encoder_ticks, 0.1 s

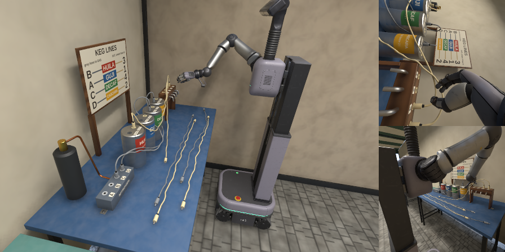R joints 128 34 26 114 -13 45 -82, 602 -113 286, 76 -23 -61, 54 74 41, 18, tips 13 24 104, 20 55 105, 5 55 105, -9 34 56. Torso joints 808. Base. Camera 291 1314 726, 14 -87 -48, -98 -18 5
3502,2436,2344,3349,1903,2563,1114,18,13,24,104,20,55,105,5,55,105,-9,34,56,808,0,0,2048

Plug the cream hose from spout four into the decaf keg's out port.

3548,2307,2410,3349,2291,2502,1134,19,13,23,104,20,55,105,5,55,105,-8,34,56,809,0,0,2048
